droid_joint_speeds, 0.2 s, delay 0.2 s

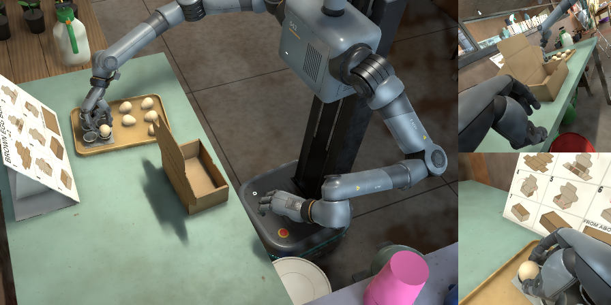R joints 63 51 -72 53 122 -40 -5, 723 -267 839, -13 49 -86, 99 16 -6, 17, tips 17 23 124, 26 69 125, 6 45 64, -14 43 56. L joints -24 49 20 123 102 -68 -44, 408 315 891, 6 -38 -92, -63 71 -33, 31, tips 17 -23 124, 26 -71 125, 6 -70 124, -15 -71 121. Torso joints 643. Base. Camera 962 914 2080, -35 -54 -76, -87 49 4

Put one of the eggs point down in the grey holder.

[0.00, 0.00, 0.00, 0.00, 0.00, 0.00, 0.00, 0.98, 0.000, 0.000, 0.000, 0.000, 0.000, 0.000, 0.000, 0.000, 0.000, 0.000, 0.000, 0.000, 0.00, 0.00, 0.00, 0.00, 0.00, 0.00, 0.00, 0.68, 0.000, 0.000, 0.000, 0.000, 0.000, 0.000, 0.000, 0.000, 0.000, 0.000, 0.000, 0.000, 0.000, 0.000, 0.000, 0.00]
